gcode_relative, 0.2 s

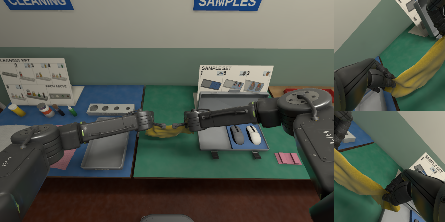R 539 -96 159, -1 0 -100, 100 0 -1, 0, tips 13 30 105, 17 43 106, 4 41 105, -11 38 103, -23 40 92. L 539 77 160, 0 0 -100, -100 1 0, 0, tips 14 -34 106, 22 -43 106, 4 -42 107, -10 -38 103, -24 -40 92. Base. Head 0 52. Camera 130 0 799, 61 0 -79, 0 -100 0

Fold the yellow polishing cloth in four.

T1 G91 G1 X38.7 Y-0.6 Z2.9
T2 G91 G1 X39.2 Y-0.2 Z2.8
